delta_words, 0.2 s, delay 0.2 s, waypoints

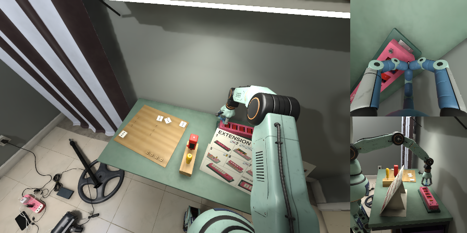R 348 734 525, 0 100 1, 10 -1 100, 3, tips 0 -10 133, 9 4 133, -7 4 132. Base. Camera 803, 0 79 61, 100 0 0

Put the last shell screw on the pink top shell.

R down 2 tipaway 0 close 3t500503498i496498497m505497497 B500500500
